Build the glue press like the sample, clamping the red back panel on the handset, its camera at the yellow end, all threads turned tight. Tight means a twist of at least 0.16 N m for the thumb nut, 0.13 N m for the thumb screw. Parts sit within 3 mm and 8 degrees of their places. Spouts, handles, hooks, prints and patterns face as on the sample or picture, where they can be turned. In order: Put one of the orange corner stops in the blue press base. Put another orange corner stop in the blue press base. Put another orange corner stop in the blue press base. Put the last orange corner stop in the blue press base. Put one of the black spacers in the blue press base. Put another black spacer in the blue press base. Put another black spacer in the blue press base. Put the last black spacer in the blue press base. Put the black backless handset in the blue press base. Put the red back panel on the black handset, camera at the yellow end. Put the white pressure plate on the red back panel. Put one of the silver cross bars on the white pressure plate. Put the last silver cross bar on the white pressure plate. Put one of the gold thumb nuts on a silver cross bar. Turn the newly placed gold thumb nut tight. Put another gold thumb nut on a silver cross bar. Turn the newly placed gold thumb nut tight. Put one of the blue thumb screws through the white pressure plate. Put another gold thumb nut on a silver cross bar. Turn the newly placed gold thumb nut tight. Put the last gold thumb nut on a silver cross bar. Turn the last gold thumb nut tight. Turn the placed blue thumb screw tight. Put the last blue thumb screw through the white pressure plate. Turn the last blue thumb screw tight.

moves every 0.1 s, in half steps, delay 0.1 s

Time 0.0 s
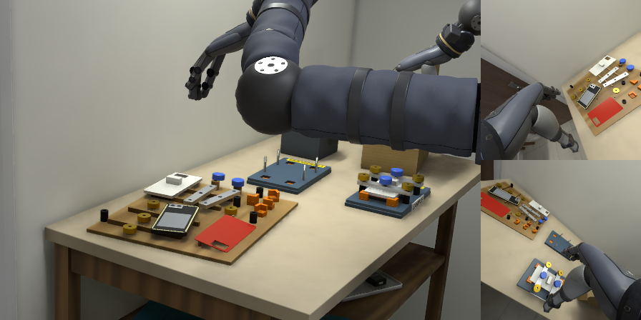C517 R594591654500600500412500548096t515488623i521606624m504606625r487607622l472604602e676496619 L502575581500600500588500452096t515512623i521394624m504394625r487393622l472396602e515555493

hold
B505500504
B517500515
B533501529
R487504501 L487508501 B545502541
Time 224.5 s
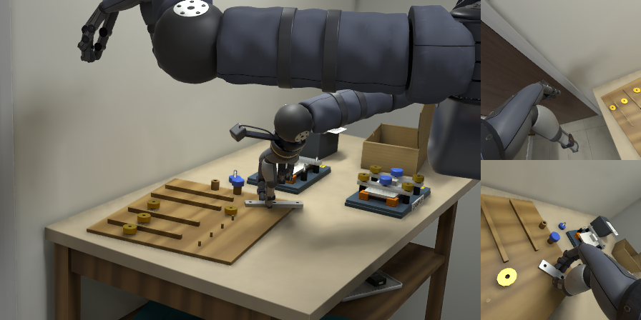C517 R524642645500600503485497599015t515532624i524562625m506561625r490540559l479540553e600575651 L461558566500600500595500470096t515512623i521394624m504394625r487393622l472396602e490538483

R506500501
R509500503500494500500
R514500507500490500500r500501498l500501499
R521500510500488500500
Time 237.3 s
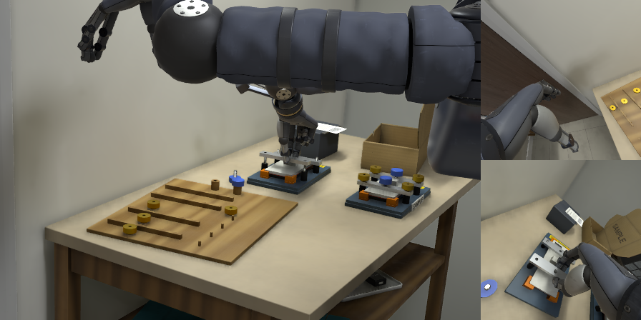C517 R537632690501600504545497589014t515532624i524561625m507561625r490543556l478541551e603565656 L461558566500600500595500470096t515512623i521394624m504394625r487393622l472396602e490538483

R500506500
R500506500
R500508500
R500508500
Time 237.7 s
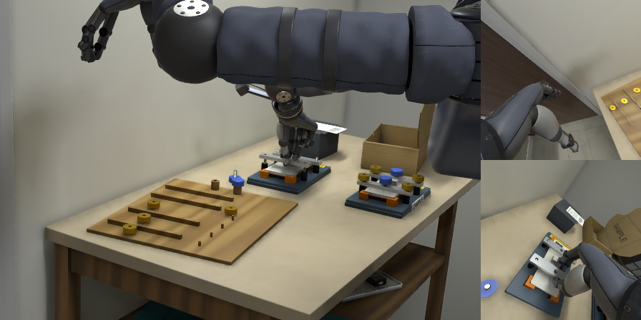C517 R537633691501600504545496589014t515532624i524561625m507561625r490543556l478541551e602565655 L461558566500600500595500470096t515512623i521394624m504394625r487393622l472396602e490538483

R500508500
R500506500
R500508500
R500508500
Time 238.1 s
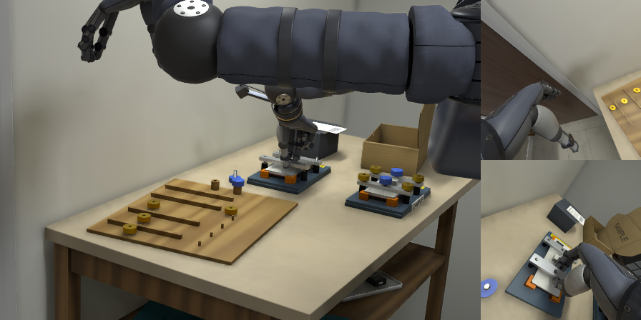C517 R537634690501600504545496589014t515532624i524561625m507561625r490543556l478541551e602566655 L461558566500600500595500470096t515512623i521394624m504394625r487393622l472396602e490538483

R500500500500500500500
hold
hold
hold
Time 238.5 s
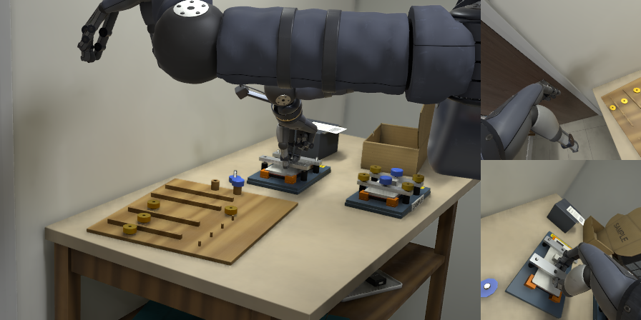C517 R537634690501600504545496589014t515532624i524561625m507561625r490543556l478541551e602566655 L461559566500600500595500470096t515512623i521394624m504394625r487393622l472396602e490538483

hold
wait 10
R500502500497500499500t502516495i499492497m499491496
R501502497t500505499i500498499m500497499
R501500497t500499500i500501500m500501500
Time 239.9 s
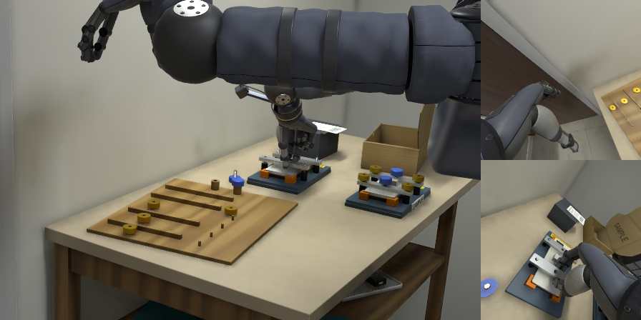C517 R537634690501600503545497589015t515531624i524562625m507561625r490543556l478541551e602566655 L461558566500600500595500470096t515512623i521394624m504394625r487393622l472396602e490538483

Rt500498500i500502500m500502500
R499500498t500497500i500503500m500503500
Rt500497500m500503500
Rt500498500m500503500
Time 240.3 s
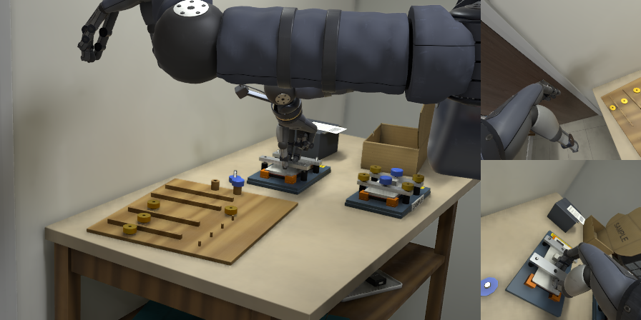C517 R536634690501600503545497589021t515528624i524565625m507564625r490543556l478541551e602566655 L461558566500600500595500470096t515512623i521394624m504394625r487393622l472396602e490538483

R500500500
hold
Rm500502500
hold
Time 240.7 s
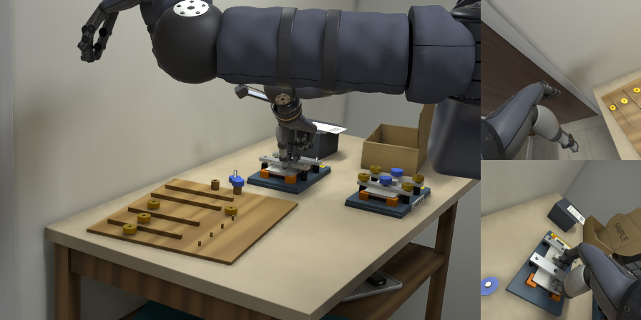C517 R536634690501600503545497589023t515527624i524566625m507565625r490543556l478541551e602566655 L461558566500600500595500470096t515512623i521394624m504394625r487393622l472396602e490538483

hold
Rm500502501
hold
hold
hold
Rm501502501
hold
Rm501503501
Rm500503501
hold
hold
hold
hold
hold
hold
hold
hold
hold
hold
Rm500503501
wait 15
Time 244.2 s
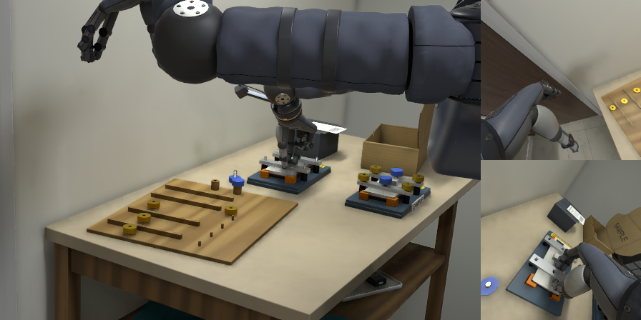C517 R536634690501600503545497589023t515527624i524566625m507566625r490543556l478541551e602566655 L461558566500600500595500470096t515512623i521394624m504394625r487393622l472396602e490538483

hold
hold
Rm500504501
hold
hold
hold
hold
Rm500503501
hold
hold
hold
hold
Rm501502501
hold
hold
hold
hold
hold
hold
hold
Rm500503500
hold
hold
Rm500502501
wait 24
R500496500m500501501
R500488500
R499480498m500501501
R498476497m499500500r500499502l501498503
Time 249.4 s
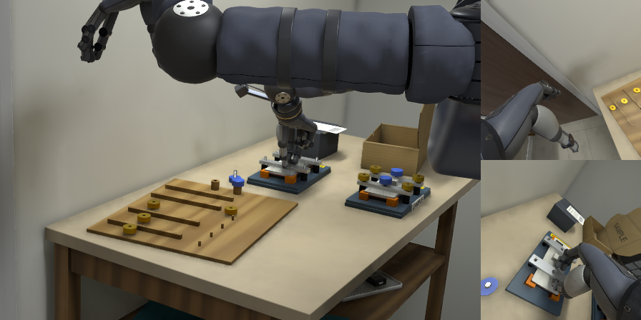C517 R536633690501600503545497589024t515527624i524566625m507567626r490543556l478541551e602565655 L461559567500600500595500470096t515512623i521394624m504394625r487393622l472396602e490538483

R499484496i500501500r500498506l501498505
R501494497r500498504l500499504
Rm500500499r500499506l500500502
Rr500499505l500500502
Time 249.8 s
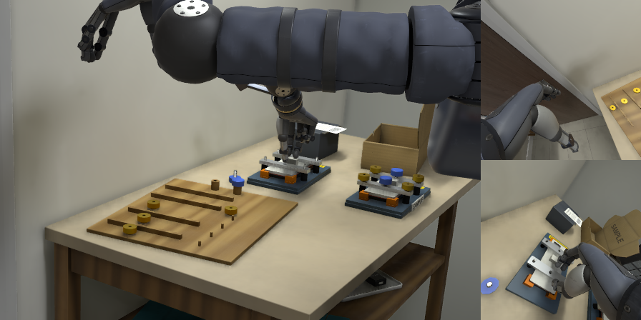C517 R536630689501600503545497589024t515527624i524566625m506567626r490541560l478540555e603564656 L461558566500600500595500470096t515512623i521394624m504394625r487393622l472396602e490538483

R496496498t500495500i500504500m500504499r500499505
R486482485500492500500t500494500i500505500m500505500r500500502
R470470469498482501500r500500501l501500502
R452474452498474501500
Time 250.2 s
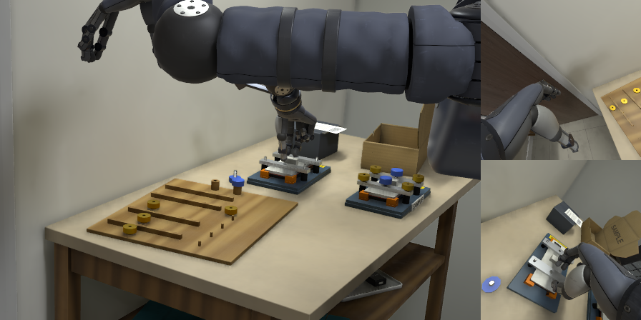C517 R534628687501600503541497591033t515523624i524570625m506571625r490540566l478539557e602564656 L461558567500600500595500470096t515512623i521394624m504394625r487393622l472396602e490538483

R441486438498466501500
R436496435497462499500l500500501
R436500435497462499500
R436506435497464502500
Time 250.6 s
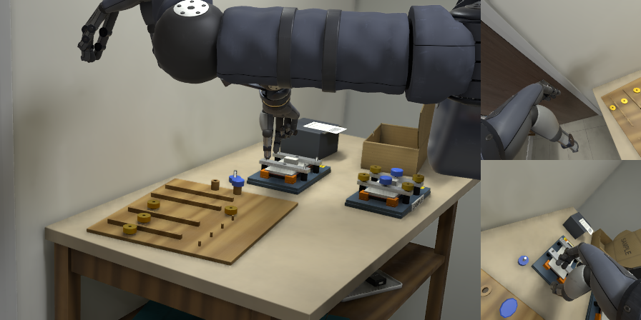C517 R521625674500600501517499599035t515522624i524571625m506572625r490540566l479539559e596567654 L461558566500600500595500470096t515512623i521394624m504394625r487393622l472396602e490538483

R441510438497466502500e467512490
R455516453497472499500
R471520471500482500500
R485518484500490500500
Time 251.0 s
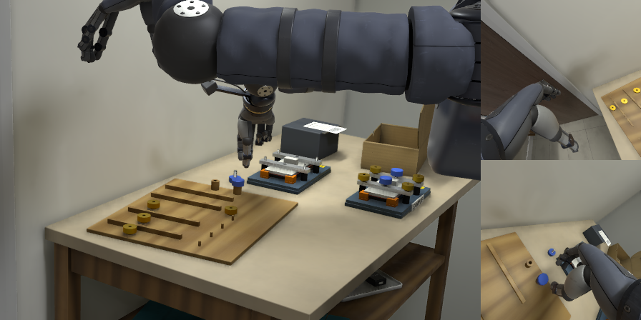C517 R510628663500600499494501600035t515521624i524571625m506572625r490540566l478539559e590570652 L461559566500600500595500470096t515512623i521394624m504394625r487393622l472396602e490538483

R492512491498492501500
R497506495
hold
R500500500
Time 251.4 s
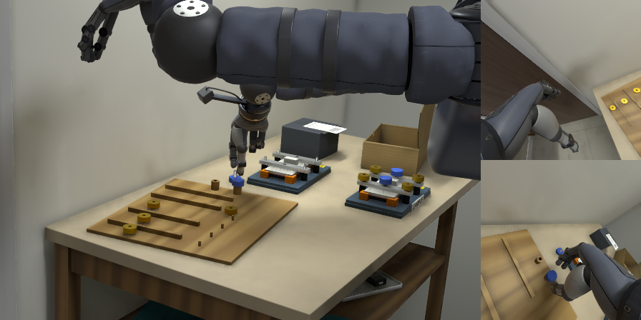C517 R508630661500600499489501599035t515521624i524571625m506572625r490540566l478539559e590571651 L461558566500600500595500470096t515512623i521394624m504394625r487393622l472396602e490538483

hold
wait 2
R500506500
R501516502
R501522502
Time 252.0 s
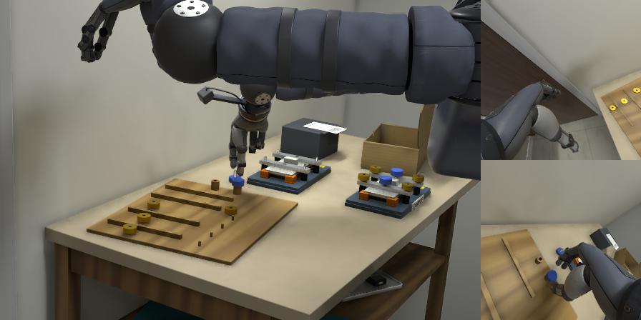C517 R508631661500600499489501599035t515521624i524571625m506572625r490540566l478539559e590571651 L461558566500600500595500470096t515512623i521394624m504394625r487393622l472396602e490538483

R500522500
R498520501
R498518501
R500514500
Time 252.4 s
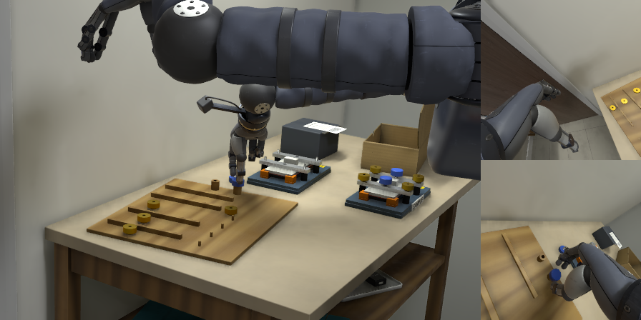C517 R508636661500600499489501599035t515521624i524571625m506572625r490540566l478539559e590573650 L461558566500600500595500470096t515512623i521394624m504394625r487393622l472396602e490538483

R500508500
R500504500
hold
hold
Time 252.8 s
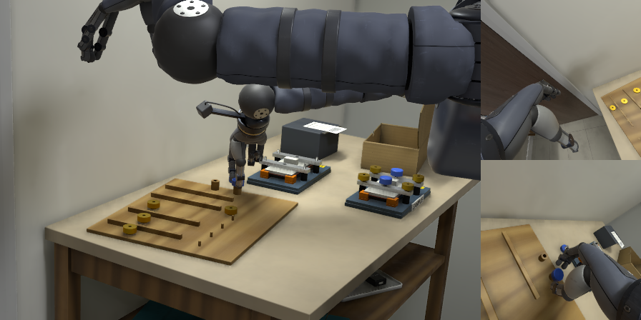C517 R508637661500600499489501599035t515521624i524571625m506572625r490540566l478539559e589573650 L461558566500600500595500470096t515512623i521394624m504394625r487393622l472396602e490538483

hold
Rt500504500i499495500m500495500
hold
Rt500504500i500495500m500495500
Rt500503500i500495500m500495500
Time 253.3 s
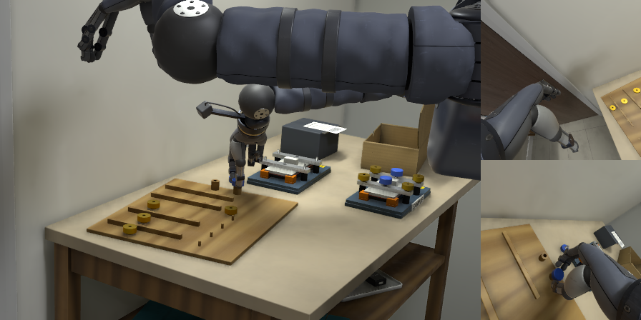C517 R508637661500600499489501599027t515525624i523567625m506567625r490540566l478539559e590573650 L461558566500600500595500470096t515512623i521394624m504394625r487393622l472396602e490538483

Rt500503500i500495500m500495500
Rt500503500i500495500m500495500
Rt500499500i500495500m500501500
Rt500503499i500499499m500499499
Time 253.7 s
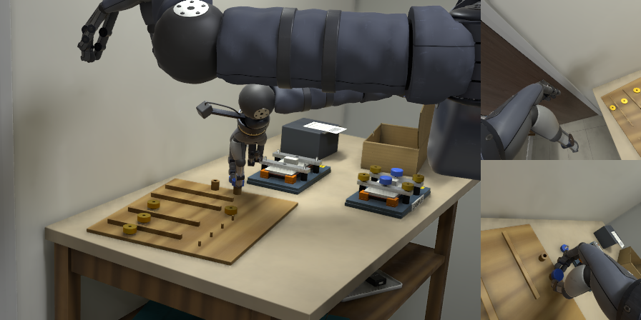C517 R508637661500600499489501599023t515525624i524562626m506564626r490540566l478539559e590573650 L461558566500600500595500470096t515512623i521394624m504394625r487393622l472396602e490538483

Rt501508498i499498499m500497498r500500498l501500499
Rt501510498m500495499r500500497l501500497
Ri499497499m500496499
Rt500507499r500500497l501500497
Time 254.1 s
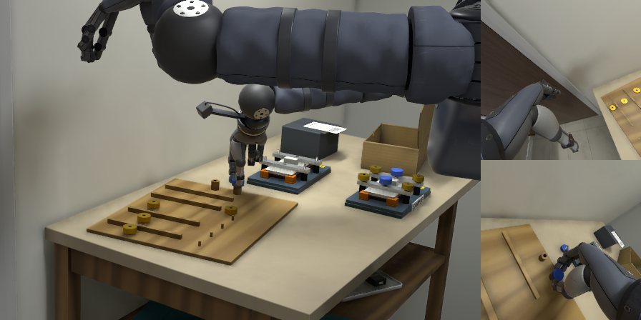C517 R508637661500600499489501599021t515527624i523563625m506564625r490540563l479539557e590573650 L461558566500600500595500470096t515512623i521394624m504394625r487393622l472396602e490538483

Ri500496499r500500497
Rt500508498l500500498
Rr500500497l500500498
R500482500m500495498l500500498
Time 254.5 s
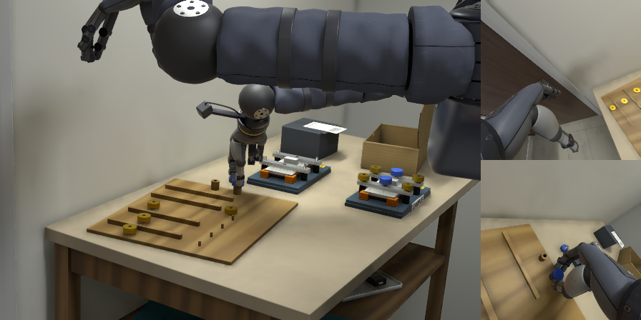C517 R508637661500600499489501599021t515527624i524562625m506564625r490540560l479539554e590573650 L461558566500600500595500470096t515512623i521394624m504394625r487393622l472396602e490538483

R500450500t501508498r500501497l500501498
R516436518500496500500i499496499l500501498
R543448548500488500500t501509498r500501498
R564470573500482500500r500501499l500501499e580440534
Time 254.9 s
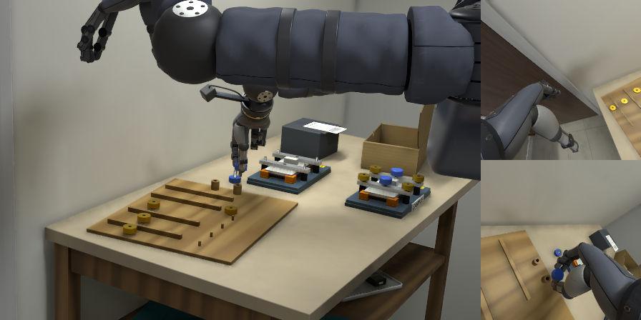C517 R512627666500600499485501599021t515527624i524562625m507563625r490541557l478540552e596567654 L460559566500600500595500470096t515512623i521394624m504394625r487393622l472396602e490539483

R572486582500480500500e585436528
R575498582500480500500r499501499l500501499e582436520
R570502578500480500500
R557506565500482500500t501510498i499495499r500501499
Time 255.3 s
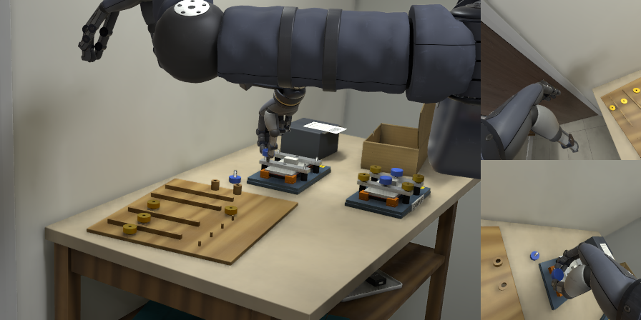C517 R528625684500600499471501596021t515527624i524562625m507563625r490542556l478542551e613554659 L461558567500600500595500470096t515512623i521394624m504394625r487393622l472396602e490538483

R540510546498488501500t501511498m499494498r500502499
R525512527500494500500
R515510516500496500500i499495498
R508506509
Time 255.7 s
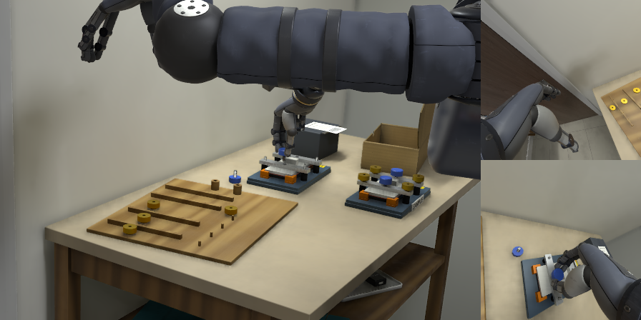C517 R534628691500600499464501593020t515527624i524562626m506563625r490543556l478542550e618549659 L461559566500600500595500470096t515512623i521394624m504394625r487393622l472396602e490538483

hold
hold
hold
R500500500
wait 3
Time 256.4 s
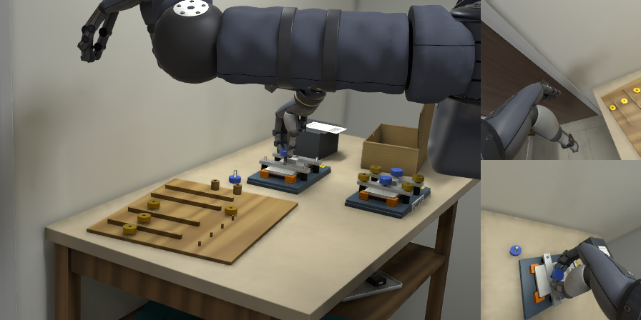C517 R535628692500600499464501593020t515527624i523562625m506563625r490543555l478542550e618549659 L461558566500600500595500470096t515512623i521394624m504394625r487393622l472396602e490538483

R498500501501500497500
R497500499502500496500
R497502499
R499504498
R500506500
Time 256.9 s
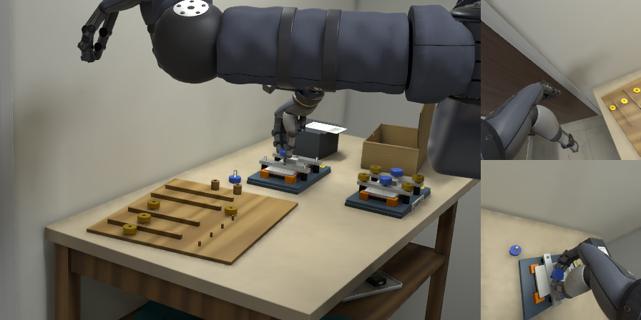C517 R534628692502600500464501593020t515527624i523562625m506563625r490543555l478542550e618550659 L461559566500600500595500470096t515512623i521394624m504394625r487393622l472396602e490538483

R500508500
R502510499
R502510499
hold
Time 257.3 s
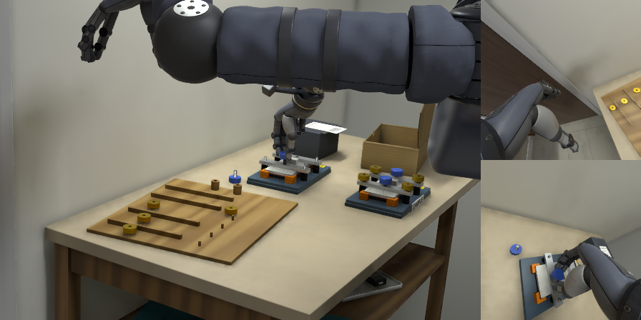C517 R534630692502600499464501593020t515527624i523562625m506563625r490543555l478542550e617551659 L461558566500600500595500470096t515512623i521394624m504394625r487393622l472396602e490538483

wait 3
R500500500
hold
hold
Rt500511497
hold
hold
R500502500
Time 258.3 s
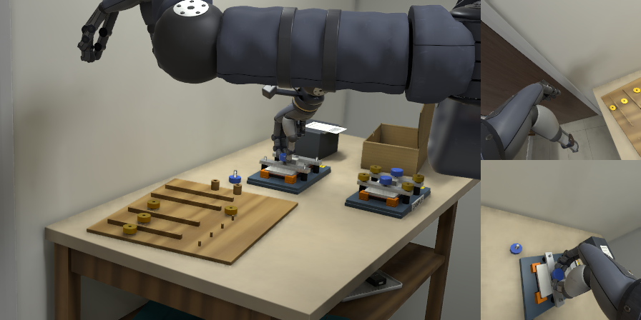C517 R534631692502600500464501593020t515527624i523562625m506563625r490543555l478542550e617551659 L461558566500600500595500470096t515512623i521394624m504394625r487393622l472396602e490538483

hold
R500502500
hold
hold
hold
hold
R500504500
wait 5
R500500500
R500496500
R500494500
R500490500
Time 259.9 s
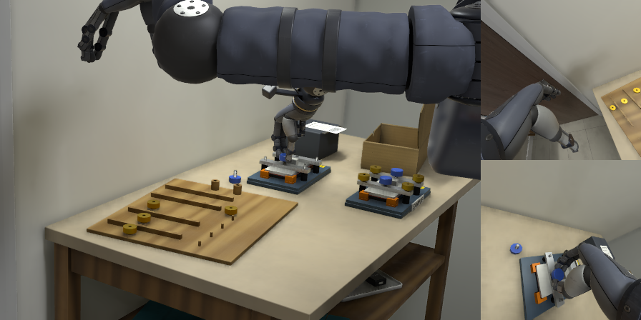C517 R534631692502600499464501593020t515527624i523562625m506563625r490543555l478542550e617551659 L461559566500600500595500470096t515512623i521394624m504394625r487393622l472396602e490538483

R500488500
R500490500
hold
hold
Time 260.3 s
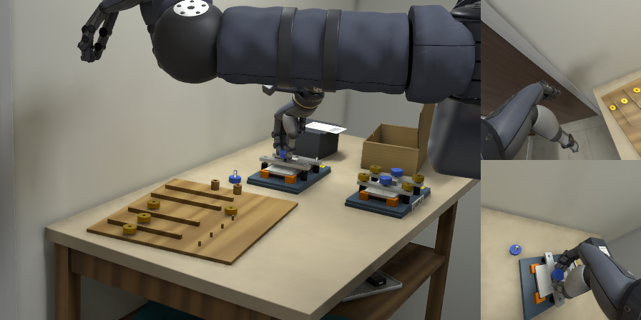C517 R534629692502600500464501593020t515527624i523562625m506563625r490543555l478542550e617550659 L461558566500600500595500470096t515512623i521394624m504394625r487393622l472396602e490538483

hold
R500502500
R501506497
R501508497
R500508500500498500500
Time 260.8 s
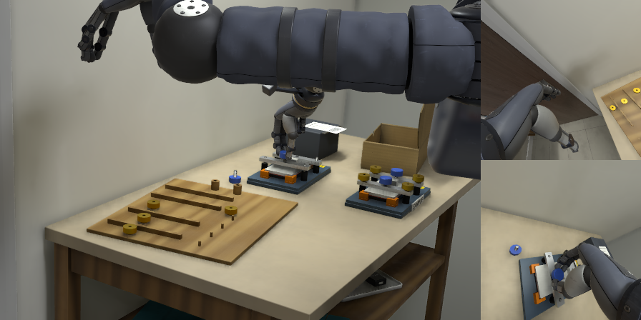C517 R534630692502600499464501593020t515527624i523562625m506563625r490543555l478542550e617551659 L461558566500600500595500470096t515512623i521394624m504394625r487393622l472396602e490538483

R500504500500484500500
R500502500500470500500
R500502500500462500500
R500500500500462500500
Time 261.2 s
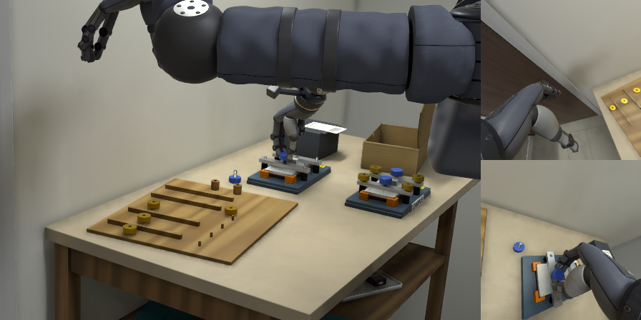C517 R534630692502600500451501587020t516527624i523562625m506563625r490543555l478542550e619549659 L461558566500600500595500470096t515512623i521394624m504394625r487393622l472396602e490538483

R500500500500462500500t498511497i500496499
R500500500500462500500
R502500499500462500500
R500500500500462500500t495510497i499496499m501496498
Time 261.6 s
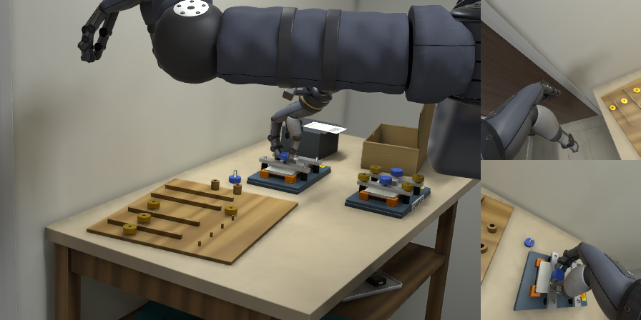C517 R534630692502600501428501569019t518528624i524562625m505562625r490543555l478542550e622546659 L461559566500600500595500470096t515512623i521394624m504394625r487393622l472396602e490538483

R500500500500462500500
R500500500500462500500t492510497m501495498
R500502500500460500500
R501502502500460500500
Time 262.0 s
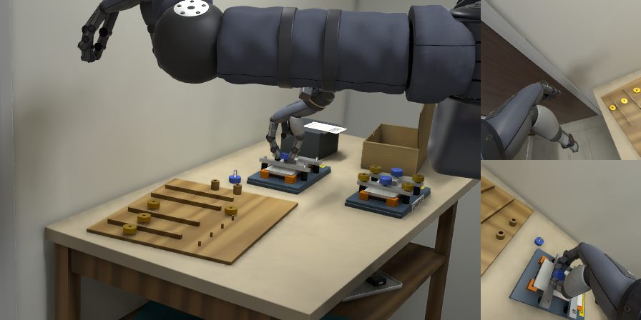C517 R534630691502600501411501546018t517529624i523560625m507564625r490543555l478542550e622545659 L461558566500600500595500470096t515512623i521394624m504394625r487393622l472396602e490538483

R502500503500462500500
R501500502500462500500i500501500m500493497
R501500502500460500500
R501500502500462500500
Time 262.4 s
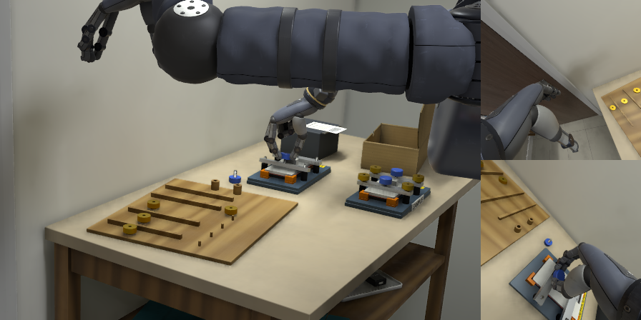C517 R534630691501600501402501520018t518529624i523560625m507564625r490543555l478542550e622546659 L461558566500600500595500470096t515512623i521394624m504394625r487393622l472396602e490538483

R499496503500476500500t493508498i500497499
R501494504
R499494506
hold
